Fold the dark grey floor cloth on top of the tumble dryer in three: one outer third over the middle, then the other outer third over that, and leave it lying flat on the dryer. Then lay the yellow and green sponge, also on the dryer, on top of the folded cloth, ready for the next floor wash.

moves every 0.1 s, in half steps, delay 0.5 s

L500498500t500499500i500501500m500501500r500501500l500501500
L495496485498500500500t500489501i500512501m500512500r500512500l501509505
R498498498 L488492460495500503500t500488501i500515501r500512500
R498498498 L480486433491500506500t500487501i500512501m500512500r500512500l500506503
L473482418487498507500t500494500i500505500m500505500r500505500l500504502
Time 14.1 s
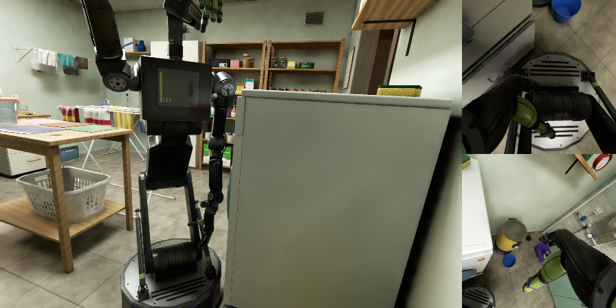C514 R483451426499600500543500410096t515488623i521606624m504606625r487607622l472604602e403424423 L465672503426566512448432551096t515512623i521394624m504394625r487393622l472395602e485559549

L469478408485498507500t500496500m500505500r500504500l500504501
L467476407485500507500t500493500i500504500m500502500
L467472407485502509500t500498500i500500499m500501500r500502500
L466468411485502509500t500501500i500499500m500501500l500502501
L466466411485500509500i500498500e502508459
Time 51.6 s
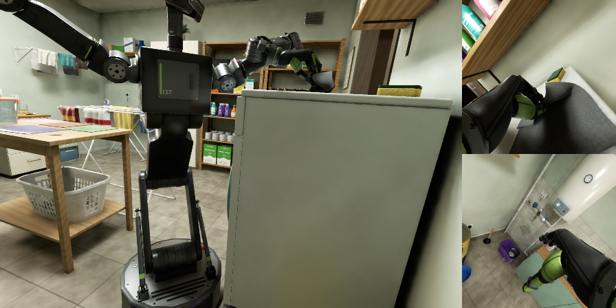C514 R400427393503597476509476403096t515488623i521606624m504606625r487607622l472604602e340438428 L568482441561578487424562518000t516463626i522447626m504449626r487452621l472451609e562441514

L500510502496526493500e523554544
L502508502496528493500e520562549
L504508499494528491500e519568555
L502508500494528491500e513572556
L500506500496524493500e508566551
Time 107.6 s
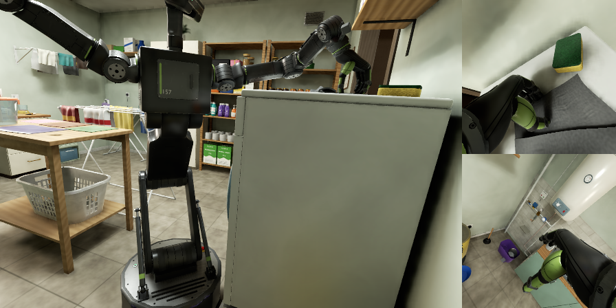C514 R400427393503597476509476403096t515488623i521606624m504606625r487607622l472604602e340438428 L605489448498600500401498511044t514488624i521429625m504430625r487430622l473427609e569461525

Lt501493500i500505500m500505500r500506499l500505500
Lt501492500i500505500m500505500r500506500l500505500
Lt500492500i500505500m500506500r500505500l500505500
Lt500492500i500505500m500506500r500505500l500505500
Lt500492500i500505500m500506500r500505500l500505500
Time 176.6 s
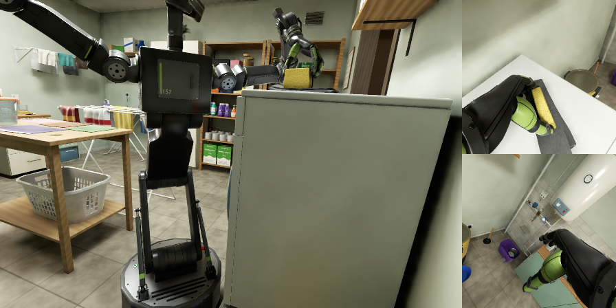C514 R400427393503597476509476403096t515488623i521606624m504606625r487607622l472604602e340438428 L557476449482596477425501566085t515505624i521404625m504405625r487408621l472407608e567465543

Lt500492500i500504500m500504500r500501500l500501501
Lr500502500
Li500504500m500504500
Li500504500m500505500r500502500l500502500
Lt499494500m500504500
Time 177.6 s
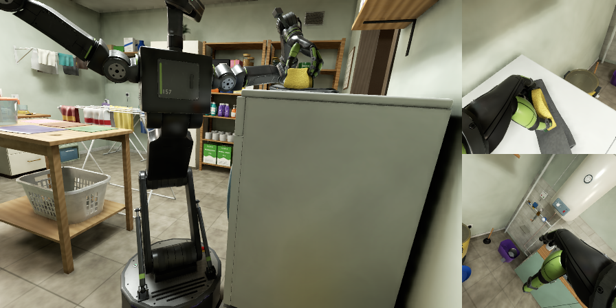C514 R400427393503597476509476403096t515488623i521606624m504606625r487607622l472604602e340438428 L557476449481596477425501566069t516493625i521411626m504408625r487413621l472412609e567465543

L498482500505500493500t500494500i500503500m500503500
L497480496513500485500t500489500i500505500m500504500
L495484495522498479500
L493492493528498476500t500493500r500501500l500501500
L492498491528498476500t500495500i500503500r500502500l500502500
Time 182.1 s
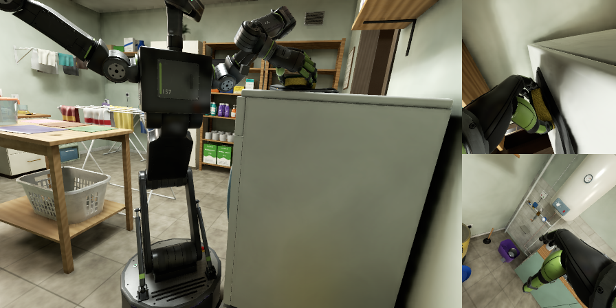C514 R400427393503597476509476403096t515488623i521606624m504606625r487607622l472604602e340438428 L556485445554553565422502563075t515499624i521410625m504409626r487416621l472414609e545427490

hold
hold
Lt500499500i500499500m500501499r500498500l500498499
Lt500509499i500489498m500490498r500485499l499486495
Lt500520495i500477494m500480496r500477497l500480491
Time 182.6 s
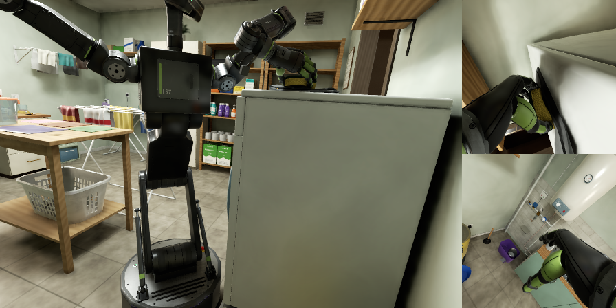C514 R400427393503597476509476403096t515488623i521606624m504606625r487607622l472604602e340438428 L556485445554553565422502563075t515499624i521410625m504409626r487416621l472414609e545427490

Lt499522493i500476492m500477494r500474495l501479489
Lt499516493i500483493m500482493r500483495
Lt499508496r500487495l500491494
Lt500503498l499494496
L501498504t501501499m500499500l499495497
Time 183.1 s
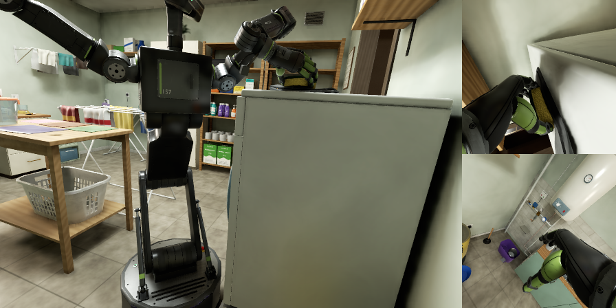C514 R400427393503597476509476403096t515488623i521606624m504606625r487607622l472604602e340438428 L556485445554553565422502563081t515502624i521406625m504405625r487412621l472410608e545427490

hold
Ll500499499
hold
hold
hold
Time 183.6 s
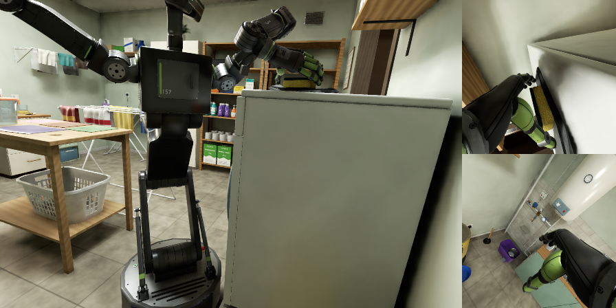C514 R400427393503597476509476403096t515488623i521606624m504606625r487607622l472604602e340438428 L556485445554553565422502563096t514525616i521381616m504380617r487381614l472385594e546427490

hold
hold
hold
hold
hold
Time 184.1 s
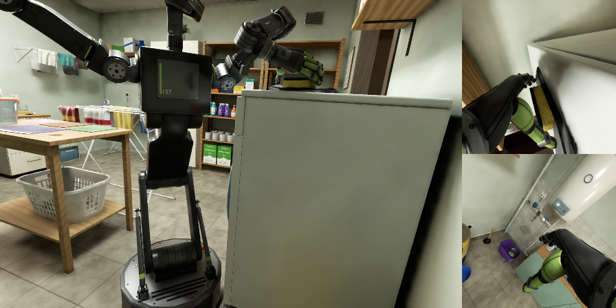C514 R400427393503597476509476403096t515488623i521606624m504606625r487607622l472604602e340438428 L556485445554553565422502563096t515525615i521381616m504380617r487381614l472385594e546427490

hold
hold
hold
hold
hold
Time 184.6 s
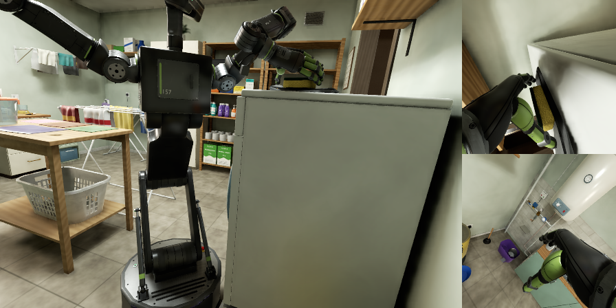C514 R400427393503597476509476403096t515488623i521606624m504606625r487607622l472604602e340438428 L556485445554553565422502563096t515525615i521381616m504380617r487381614l472385594e546427490

hold
L498474500496498503500
L498448500491498506500
L501426504486498513500
L504418511481496518500e503480556
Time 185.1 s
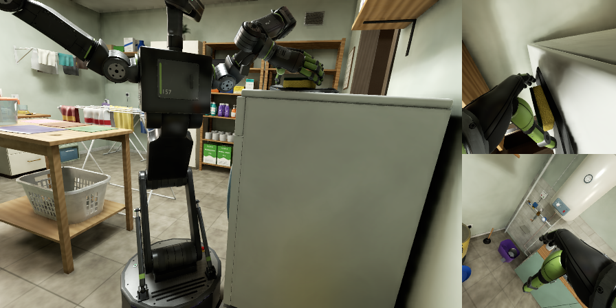C514 R400427393503597476509476403096t515488623i521606624m504606625r487607622l472604602e340438428 L556485445554553565422502563096t515525615i521381616m504380617r487381614l472385594e546427490

L513430522476492521500
L518448531474488524500
L524462536474486524500
L526470540474486522500
L527476544476486521500
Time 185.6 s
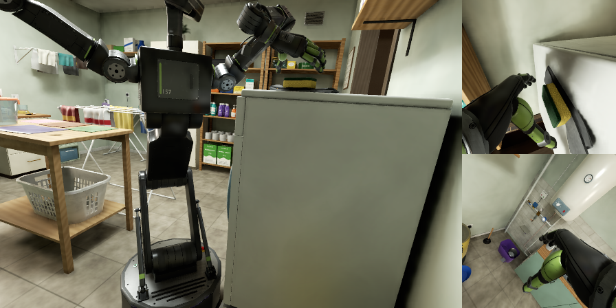C514 R400427393503597476509476403096t515488623i521606624m504606625r487607622l472604602e340438428 L556473445549562562421501561096t515525615i521381616m504380617r487381614l472385594e546425496

L526480548476484521500
L528484549476482521500
L529486551476482521500e520534559
L529488553476482521500e518536560
L529490551477482519500e515538554
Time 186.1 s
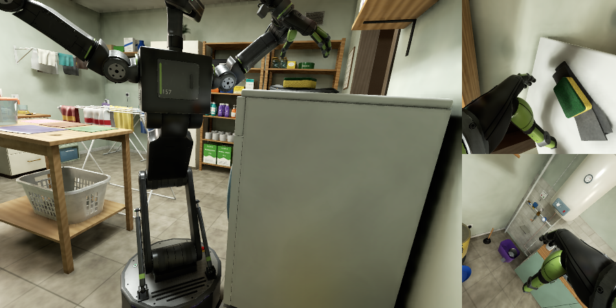C514 R400427393503597476509476403096t515488623i521606624m504606625r487607622l472604602e340438428 L561462453527584548415497552096t515525615i521381616m504380617r487381614l472385594e552426513

L525492542483484516500e509530543
L516494529488488511500e504520530
L507496515493494506500e501510516
hold
hold
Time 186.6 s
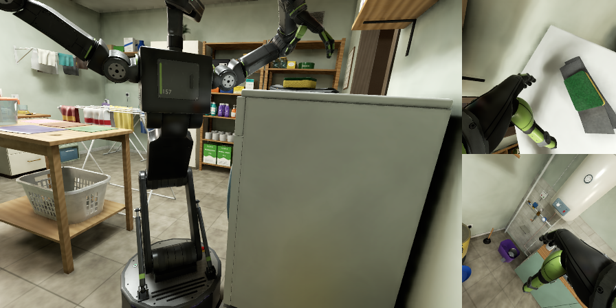C514 R400427393503597476509476403096t515488623i521606624m504606625r487607622l472604602e340438428 L568459466501596529408490538096t515525615i521381616m504380617r487381614l472385594e558436530

hold
hold
hold
L498496500
hold
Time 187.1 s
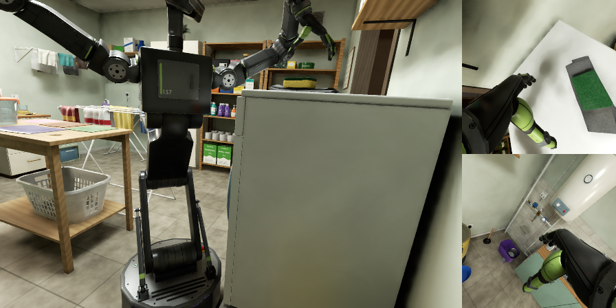C514 R400427393502597476509476403096t515488623i521606624m504606625r487607622l472604602e340438428 L571459471492598520407486533096t515525615i521381616m504380617r487381614l472385594e559441538

hold
hold
hold
hold
hold
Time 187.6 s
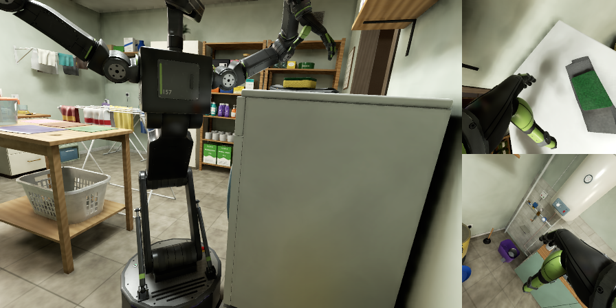C514 R400427393502597476509476403096t515488623i521606624m504606625r487607622l472604602e341438428 L571458471493598521407486533096t515525615i521381616m504380617r487381614l472385594e559440537

hold
hold
hold
hold
hold
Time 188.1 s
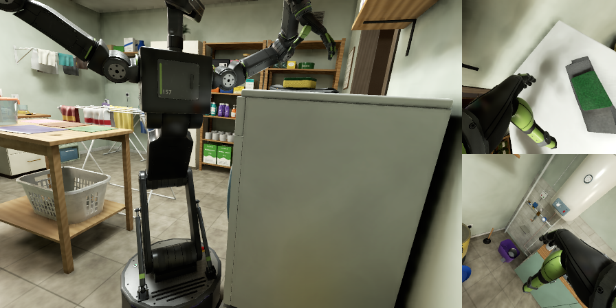C514 R400427393502597476509476403096t515488623i521606624m504606625r487607622l472604602e341438428 L571458470493598521407486533096t515525615i521381616m504380617r487381614l472385594e559440537

hold
hold
hold
hold
hold
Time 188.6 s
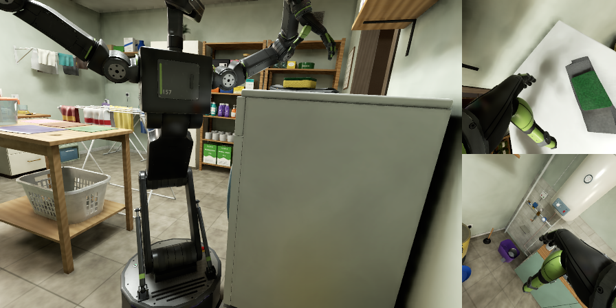C514 R400427393503597476509476403096t515488623i521606624m504606625r487607622l472604602e340438428 L571458470493598521407486533096t515525615i521381616m504380617r487381614l472385594e559440537

hold
hold
hold
hold
hold
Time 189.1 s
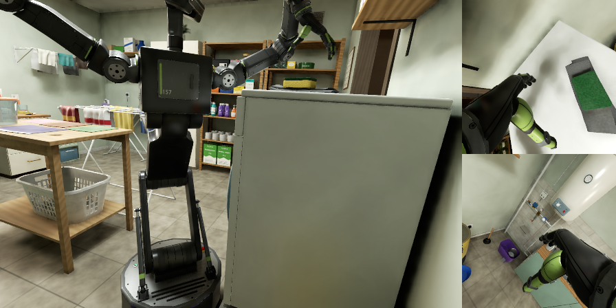C514 R400427393502597476509476403096t515488623i521606624m504606625r487607622l472604602e340438428 L571458471493598521407486533096t515525615i521381616m504380617r487381614l472385594e559440537

done
